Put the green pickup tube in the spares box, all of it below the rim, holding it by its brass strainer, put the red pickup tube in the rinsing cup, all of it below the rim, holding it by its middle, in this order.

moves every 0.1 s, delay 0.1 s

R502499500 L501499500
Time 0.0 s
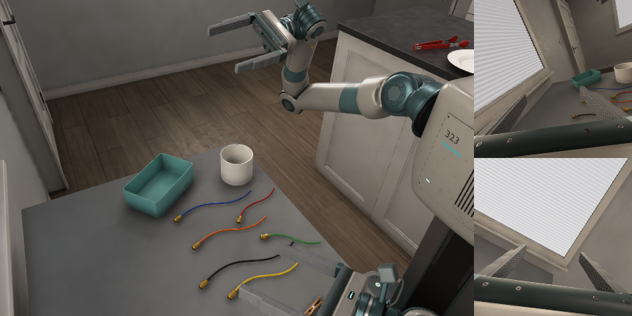C539 R491587459414508450451466580128e555657529 L511643345416511553554524581128e618633241

R502496500 L501496500
R502490499e500491500 L501490500e500492500
R501481499e500483499 L502482500e500483500
R502473499e500475499 L502473500e500475500
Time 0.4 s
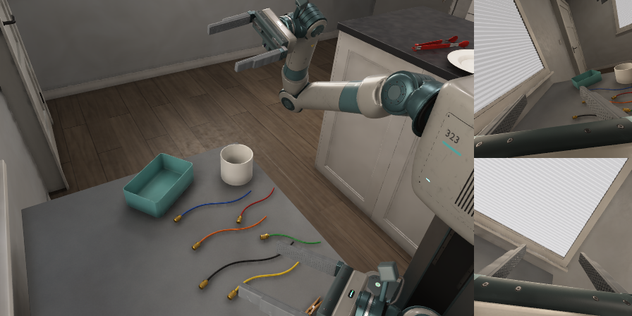C539 R491584459414508450451466580128e555654530 L511640345416511553554524581128e618630241

R502468500e499468501 L502468499e499469500
R502467500e499467503 L501466499e499468499
R501469500e499469502 L501469500e499470500
R502471500e499471501 L501471500e499472500
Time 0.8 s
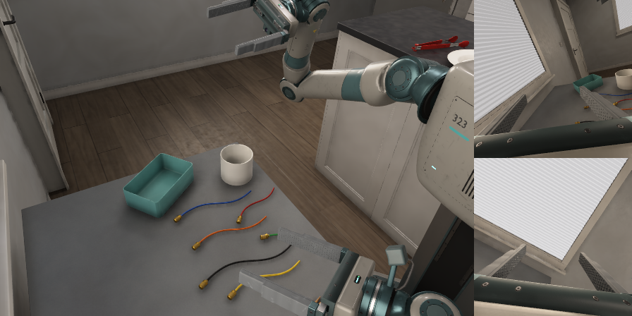C539 R491573459414508450451466580128e554643530 L511629345416511553554524581128e618619241

R502473500e500475500 L502474500e500475500
R502477499e501479498 L502477500e500478501
R502483499e502486496 L502484500e501484501
hold
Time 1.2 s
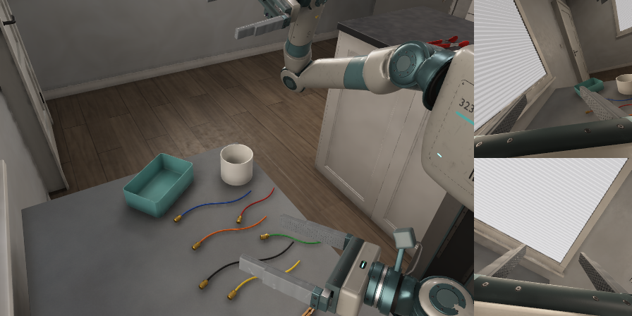C539 R491565459414508450451466580128e555635530 L511621345416511553554524581128e618611241

L501497499
hold
R501498500
hold
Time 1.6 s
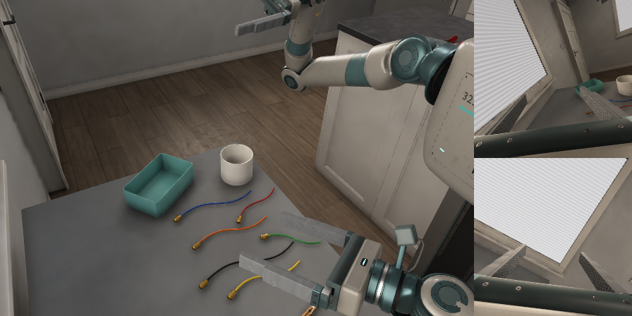C539 R491564459414508450451466580128e555635529 L511621345416511553554524581128e618611241

hold
R494517498501502494460
R486536496502504488460
R480552492503506483460
R478559489503507482460
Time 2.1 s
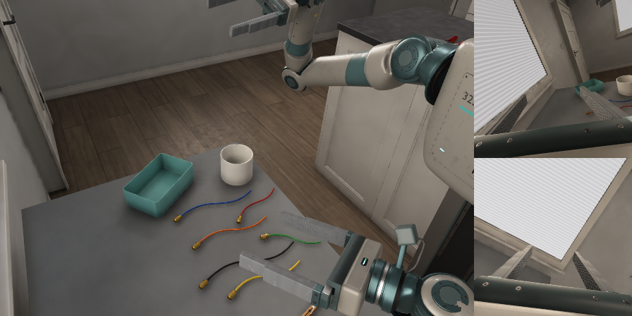C539 R488572458413516453450469581088e556635530 L511621345416511553554524581128e618610241

R480561485503507482460
R483562481503506482460
R487561477503506483500
R490560474503505484465
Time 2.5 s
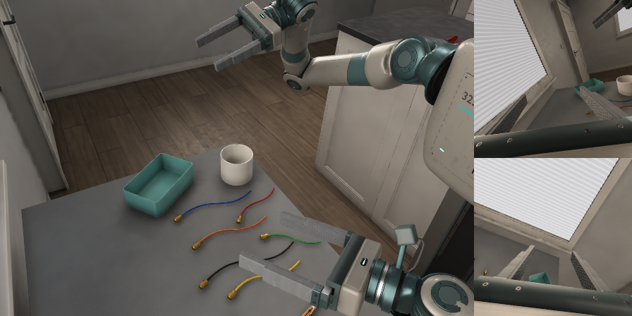C539 R480594453416536460451477584061e555634530 L511621345416511553554524581128e618610241

R494559472503505486500
R498559470503505486500
R503558468502504487500
R507557467502504487500
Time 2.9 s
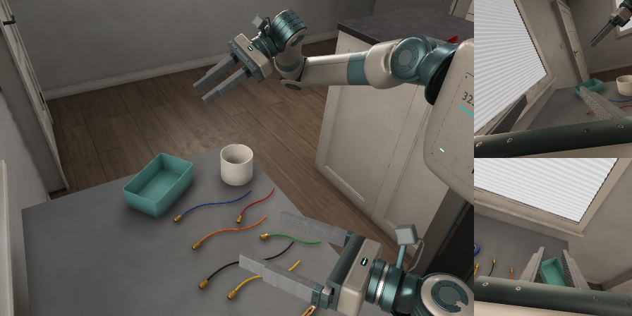C539 R478615443421552468453483587042e550636525 L511621345416511553554524581128e618610241

R512557467502504488500
R516556468502504488500
R520555468502504488500
R524554469502504488500e490519473
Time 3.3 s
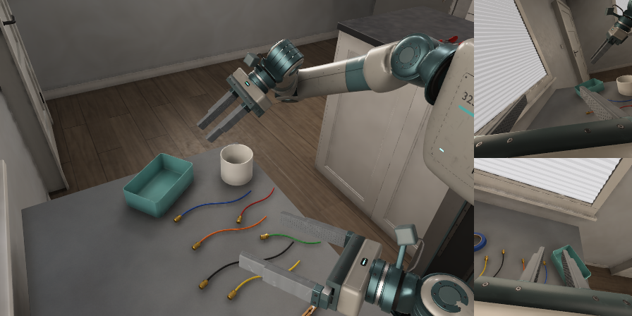C539 R481636431428564473455488589042e545645513 L511621345416511553554524581128e618610241

R528553470502504488500e490510481
R532553473502504487500e488499488
R536551475502504487500e486495490
R539550477502504486500e487498487
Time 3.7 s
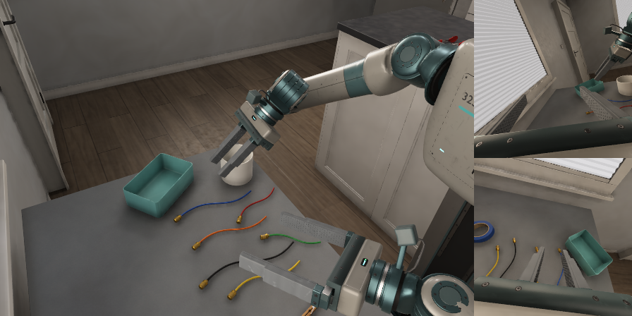C539 R491655421437575478459492591042e541647508 L511621345416511553554524581128e618610241

R543549480502504486500e489500486
R546548481502504485500e488500485
R549546484502505485500e486496485
R550544486502505485500e485494485
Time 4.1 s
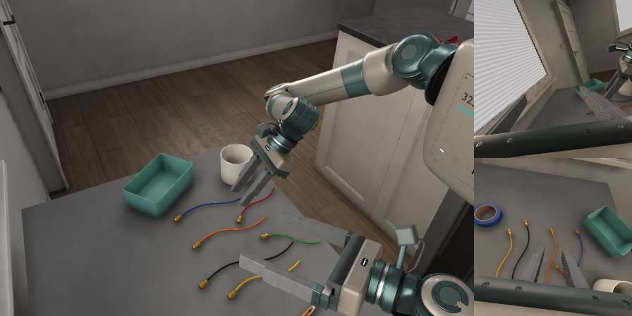C539 R506673413449585483463496593042e537647503 L511621345416511553554524581128e618610241

R546539490502504486500e486493487
R539531493502504488500e490498488
R526519496501502491500
hold
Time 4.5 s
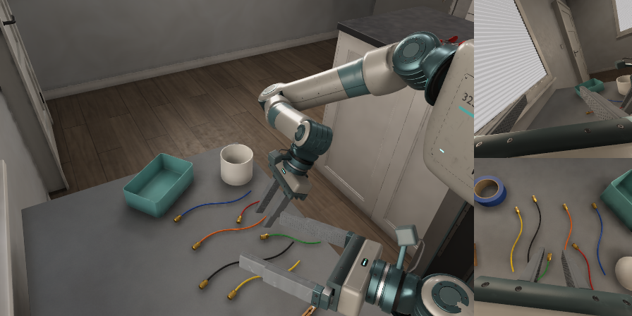C539 R521686410462592488468499595042e534646498 L511621345416511553554524581128e618610241

R504501500500500498500
hold
hold
hold
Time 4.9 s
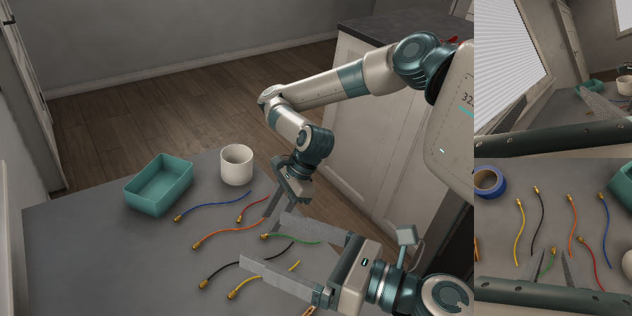C539 R522687409465593488468500595042e534646498 L511621345416511553554524581128e618610241

hold
hold
R502499500
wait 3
R496511500500501500492
R491523500500502500500
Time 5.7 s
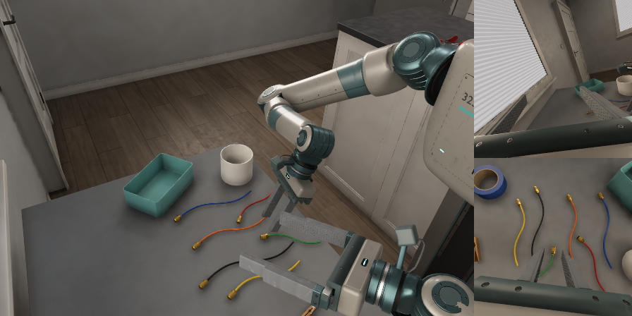C539 R523687409465593488468500595039e534647498 L511621345416511553554524581128e618610241

R490531500
R492529500500502500500
R496525500
R499521500
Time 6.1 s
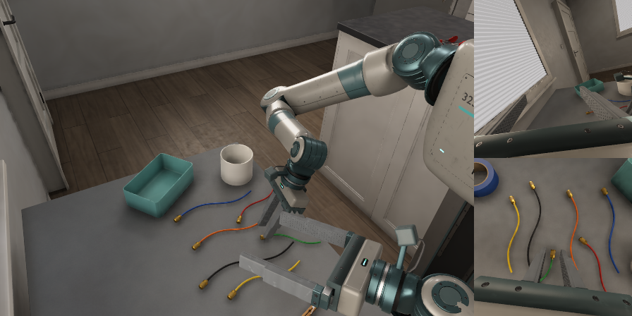C539 R519698409465593489471500596034e537650500 L511621345416511553554524581128e618610241

R500513500
hold
hold
hold
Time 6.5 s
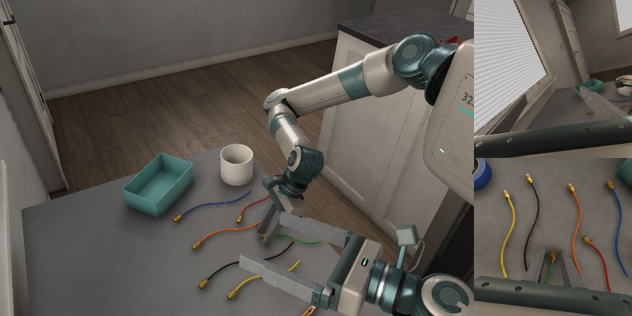C539 R519702409465593489471500596034e539651500 L511620345416511553554524581128e618610241

R501499500500500500466
hold
hold
hold
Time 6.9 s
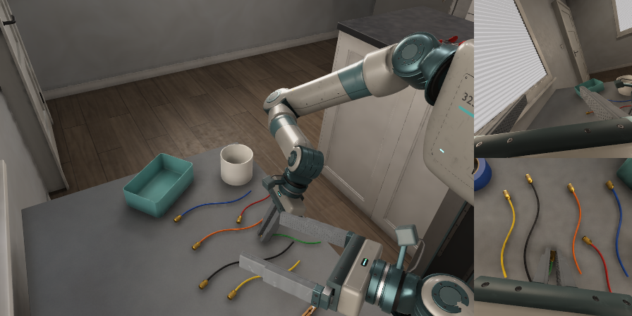C539 R519702409465593489471500596013e538651500 L511621345416511553554524581128e618610241

R501497500
R501484501
R499468502500498501500
R493452505500495501500
R486443508500491500500e480462512
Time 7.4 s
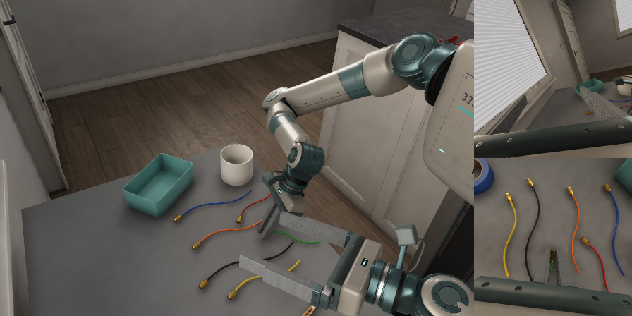C539 R518696409464593489470500595013e536647500 L511621345416511553554524581128e618610241

R479439511499488500500
R474439513499487500500
R467445516499487500500
R460451518500487501500
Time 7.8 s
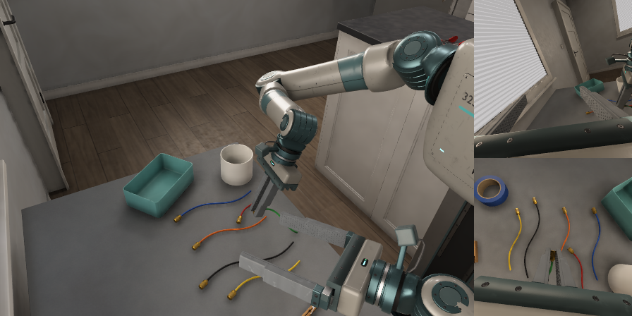C539 R511675413466593483457500590013e531631508 L511621345416511553554524581128e618610241

R452461520500487501500
R446469522499487501500
R442478523499487501500
R440483524499487501500
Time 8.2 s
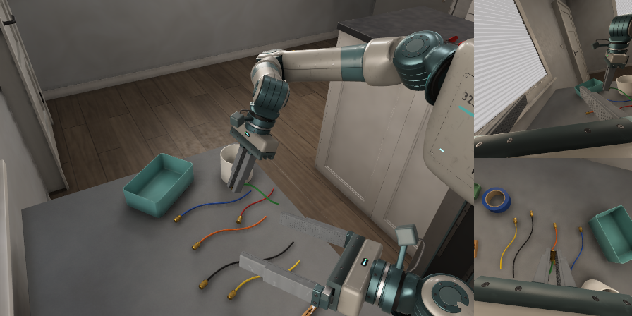C539 R493662420469593478443500582013e532619517 L511621345416511553554524581128e618610241

R440488524499487501500
R439490523499487502500
R439492524500488502500
R439494524500488502500
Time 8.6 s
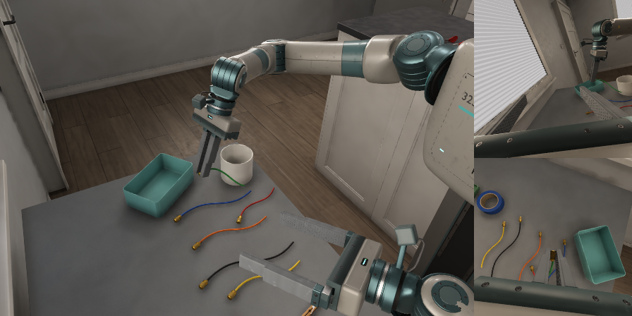C539 R472658429473592472430501571013e532615518 L511621345416511553554524581128e618610241

R439496524500487502500
R439499523500487502500
R439501523500487502500
R441503522500488502500
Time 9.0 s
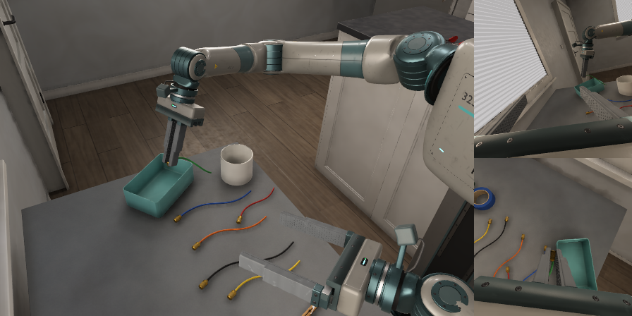C539 R450657437477592467420501559013e527615512 L511621345416511553554524581128e618610241

R448504520500489502500
R458504516501491502500
R475502510 L502499500
hold
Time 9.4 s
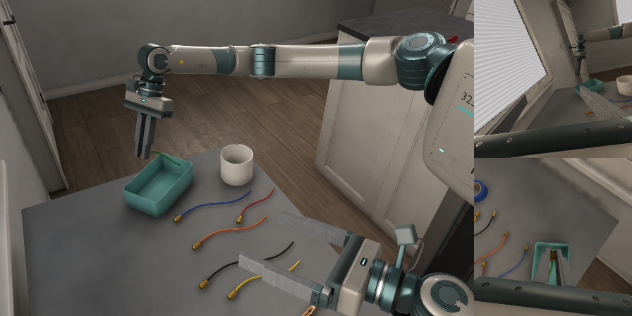C539 R431658445481591463412501548013e520614503 L511621345416511553554524581128e618610241

R499499500
hold
hold
hold
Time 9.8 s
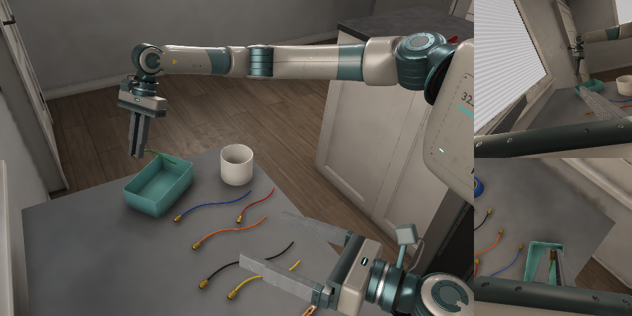C539 R430658445480591464412500548013e520614502 L511620345416511553554524581128e618610241

hold
hold
hold
hold
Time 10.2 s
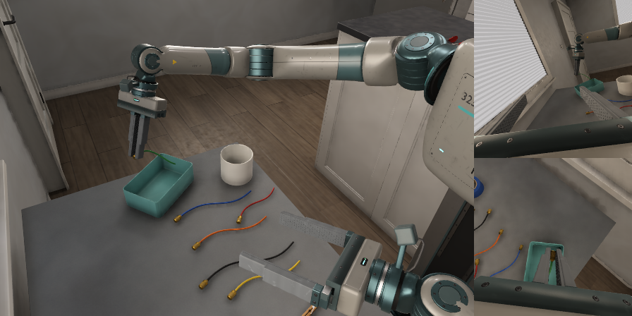C539 R430659445480591464412500548013e520614502 L511621345416511553554524581128e618610241

R501499499
R501503499
R501517499
R501534500
R501549500
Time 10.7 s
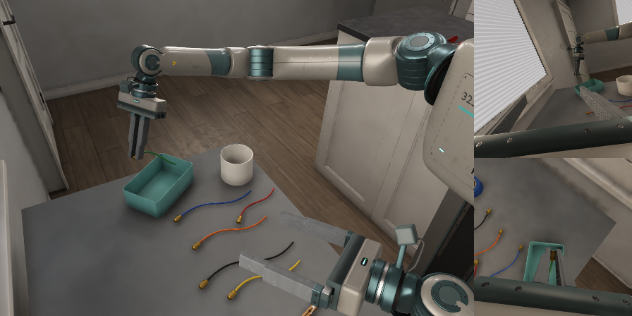C539 R430662445480591464412500548013e520616502 L511621345416511553554524581128e618610241

R501556500
R501559500
R501557500
R501551500
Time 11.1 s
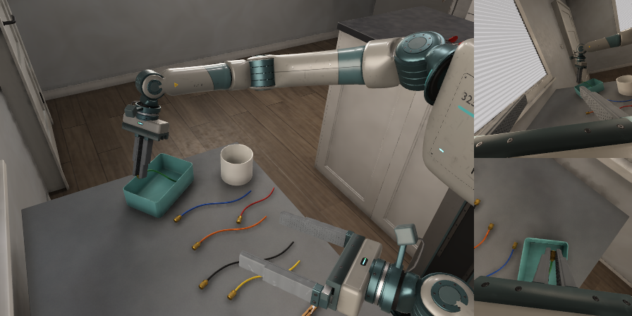C539 R429682445481591464412500548013e522624500 L511621345416511553554524581128e618610241

R502543499
R502535500
R502527500
R501516500
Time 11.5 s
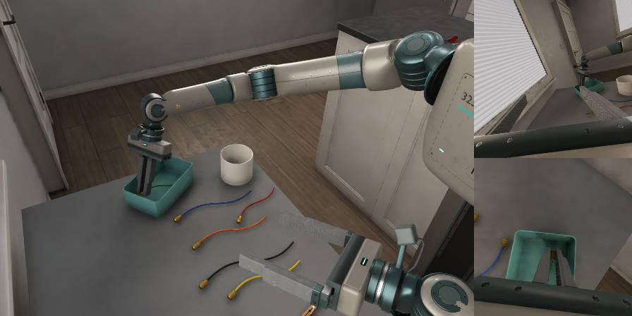C539 R430698445481591464412500548013e523630497 L511621345416511553554524581128e618610241

hold
hold
hold
hold
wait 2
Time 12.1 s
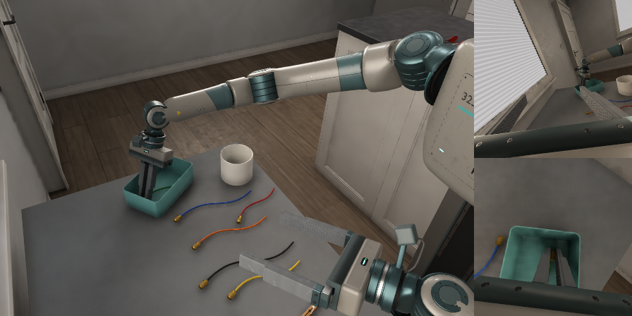C539 R429701445480591464412500548013e523630497 L511621345416511553554524581128e618610241

R502497500
hold
hold
hold
R501499500500500500512
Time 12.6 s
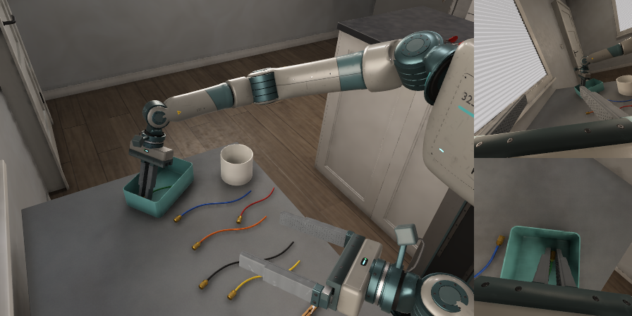C539 R430701445480591464412500548013e523630497 L511621345416511553554524581128e618610241

hold
hold
hold
R503479503
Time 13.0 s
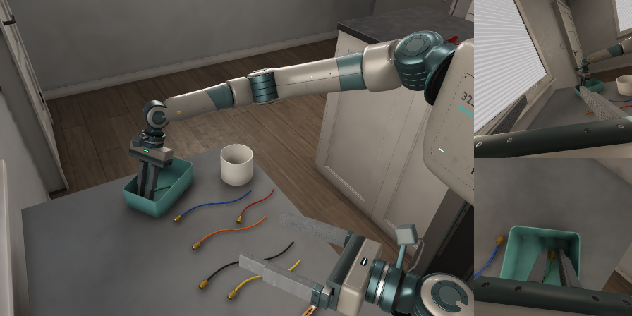C539 R430701445481591464412500548025e523630497 L511621345416511553554524581128e618610241

R506460507
R508441511500503500500
R514439511500506499500
R529450508500509499500
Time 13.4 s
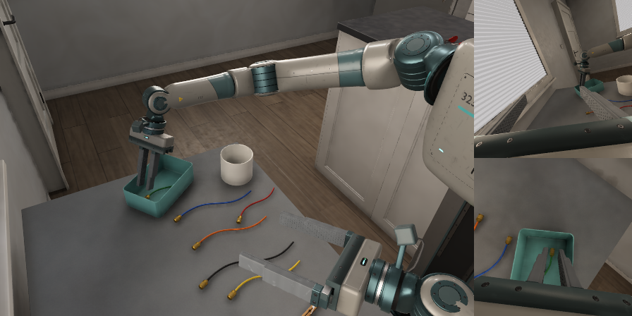C539 R432684448479591465414500551025e525623505 L511621345416511553554524581128e618610241

R548467504500510499500
R562485501501511499500
R568495498500511499500
R570501496500511498500
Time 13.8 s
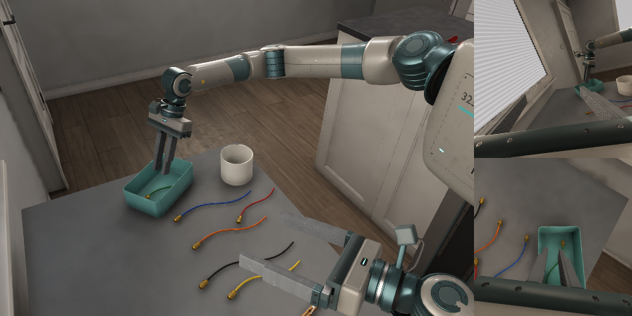C539 R450676449475592470421499562025e535618521 L511621345416511553554524581128e618611241

R571503496500510498500
R570502496500510498500
R570502496500510498500
R570503496500511498500
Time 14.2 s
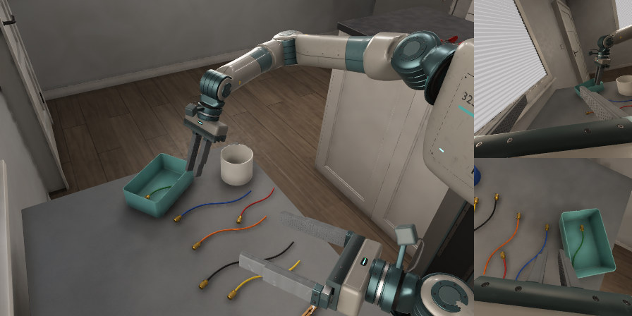C539 R474677448472592473430499572025e546612532 L511621345416511553554524581128e618611241

R570504496500511498500
R570507496500511498500
R569512496500511498500
R567520496501511498500
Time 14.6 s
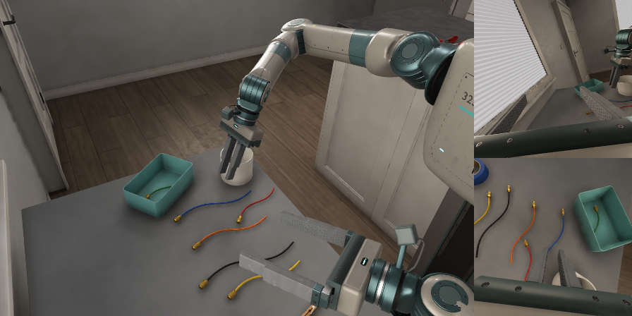C539 R498679447470593478441500581025e553607539 L511621345416511553554524581128e618611241

R563526496501510499500
R553529497501509499500
R542528498500508499500
R526519499
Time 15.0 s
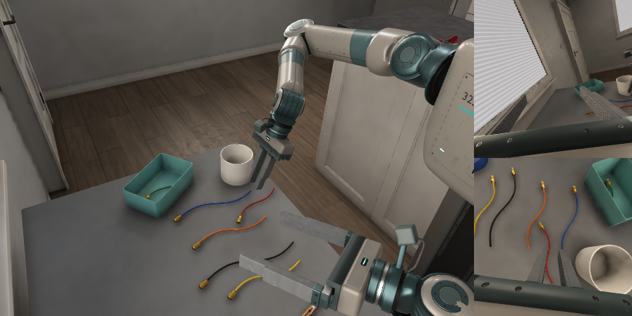C539 R517689446468593482451500587025e556611539 L511621345416511553554524581128e618610241

hold
R504502500
hold
hold
hold
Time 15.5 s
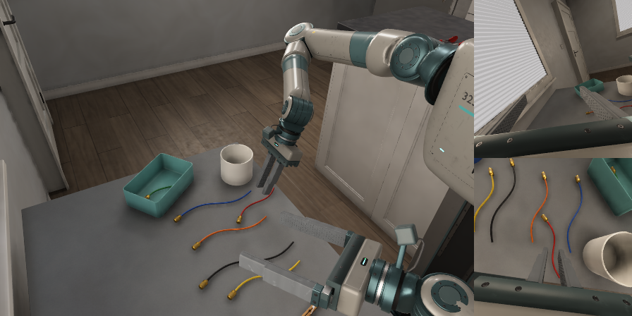C539 R520692446468593483452500588025e556612539 L511621345416511553554524581128e618610241

hold
hold
R501500499
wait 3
R498509499
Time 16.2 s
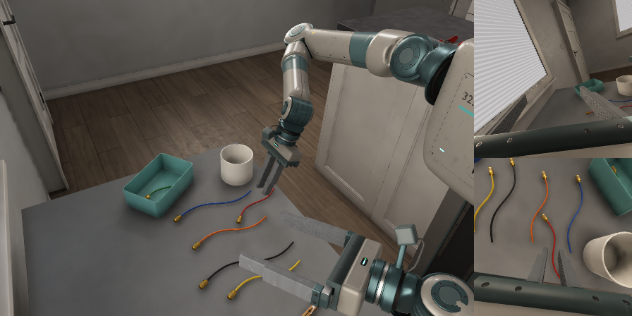C539 R520692446468593483452500588025e556613539 L511621345416511553554524581128e618610241

R494518498
R494523497
R495521498
R498517499
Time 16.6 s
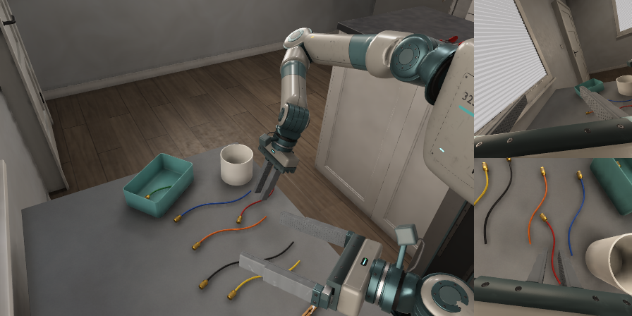C539 R518699445469593483452500588025e556617538 L511621345416511553554524581128e618610241

R499514500e498508495
R501509499e497504497
hold
hold
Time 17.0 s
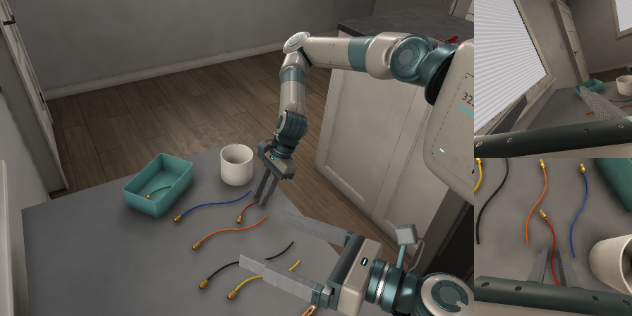C539 R518703445468593483452500588025e555619537 L511621345416511553554524581128e618611241

R501500500
hold
R501500500500501500475
hold
hold
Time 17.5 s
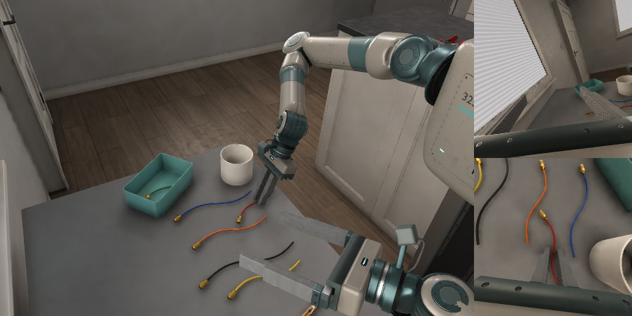C539 R518703445468593483453500588003e555619537 L511621345416511553554524581128e618611241

hold
R501499499
R498495497500499500500
R495489493
R488480486500498501500
R483471478499497502500
